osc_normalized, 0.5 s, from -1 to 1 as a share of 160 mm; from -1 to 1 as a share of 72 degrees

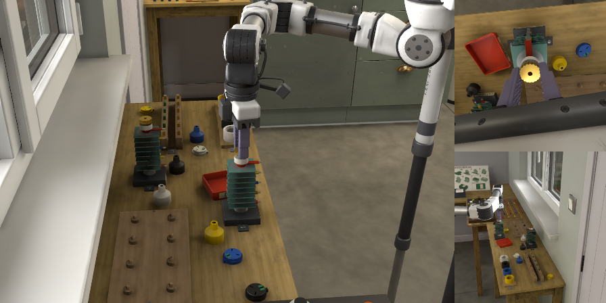R 679 177 172, 0 0 -100, -15 99 0, 27. Base. Camera 795 1219 737, -7 -87 -48, -100 8 0

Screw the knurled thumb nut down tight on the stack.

[0.000, -0.002, -0.001, -0.002, 0.000, -0.830, 0.69, 0.000, 0.000, 0.000]
